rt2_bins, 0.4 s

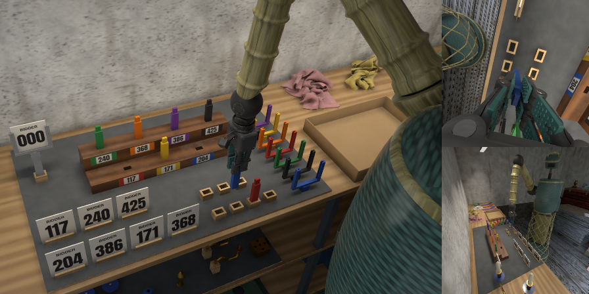R 560 -277 188, 1 -1 -100, 85 -53 1, 13. Base. Camera 152 632 1121, 35 -67 -66, -85 -52 8

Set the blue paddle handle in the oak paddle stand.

0 188 91 127 128 128 128 254 128 128 128
